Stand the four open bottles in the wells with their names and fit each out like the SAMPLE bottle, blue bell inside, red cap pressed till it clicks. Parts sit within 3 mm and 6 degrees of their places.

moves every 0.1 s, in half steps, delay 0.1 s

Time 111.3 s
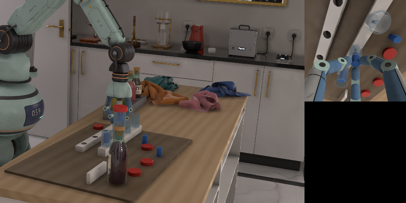C514 R479624654499600495591499459022t500482646i517510645m484510646e425501689

R540484481498490498500i511506501
R558490472498484498500m495503500
R573498464496480497500
R580514460494476497500
R582528460494476497500
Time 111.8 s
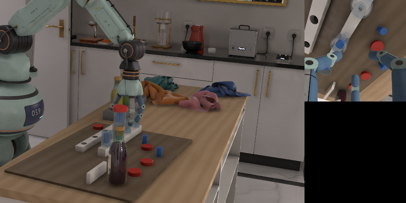C514 R491621648501600493595497470061t500462647i533519647m467519646e429507687

R580538460496478497500
R578542461494478497500
R567538465494480497500
R556530473496484497500
R540524479496488497500
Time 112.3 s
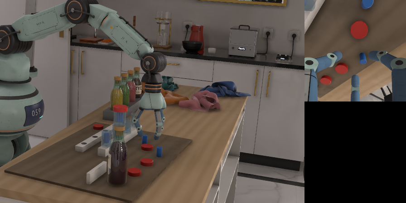C514 R512630637504599490599495491061t500462647i533519647m467519646e440530681

R525516486496494497500
R514506492
R504502499
hold
hold
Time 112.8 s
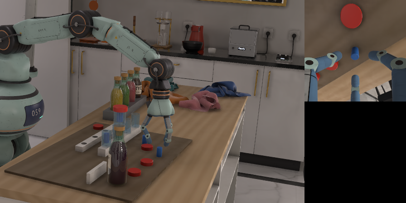C514 R519634634506599488600494497061t500462647i533519647m467519646e443540680

R500512500t500506500i495497500m505497500
R498524502500498500500t500512500i489494500m510494500
R498528502t500512500m510494500
R498524502t500512500i489494500m510494500
R500514500t500512500i489494500m510494500
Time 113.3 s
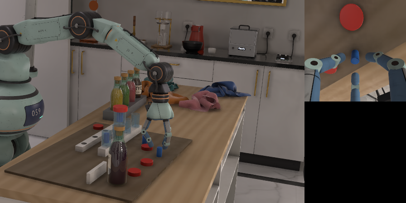C514 R518638634506599488600494498043t500471647i526515647m474515646e444541679

R500506500t500511500i489494500m510494500
Rt500505500i495497500m506496500
Rt500504500i495497500m505497500
Rt500503499i496498498m503498499
Rt500510496i488493494m511494494
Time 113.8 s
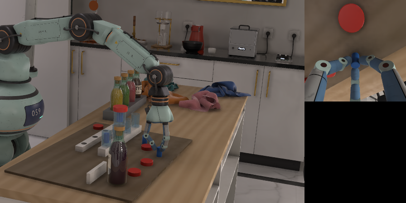C514 R518640635506599488600494498018t500484647i515508647m485509647e444542679

Rt500515492i481489488m518490488
Ri483490490m517490490
Rt500511494i486492491m514492492
R500494500i485492491
R497484504500502500500t500512494i485491491m514491492
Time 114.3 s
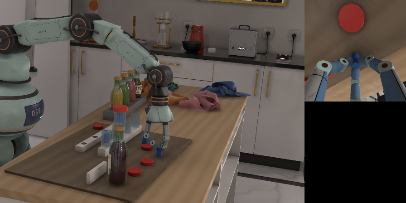C514 R518640635506599488600494498013t500486646i512507646m487508645e444542679

R492472511500504500500i484491490m515490491
R484464522502506500500t500513493i484490490
R469462537502510500500
R458462551502514500500
R450462562504518501500
